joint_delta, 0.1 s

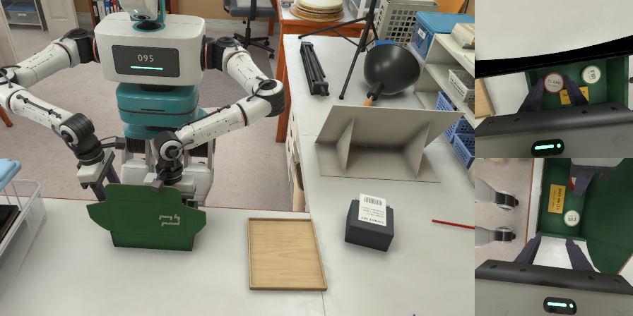R joints 89 24 -93 88 95 -76 -27, 489 -33 85, 0 21 -98, 100 0 0, 62. L joints 92 30 -102 91 82 -74 63, 535 133 49, 17 0 -99, 0 -100 0, 52. Torso joints 321. Base. Camera 1235 323 871, -78 -2 -62, -5 100 4

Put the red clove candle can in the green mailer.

L478498493496478519506495
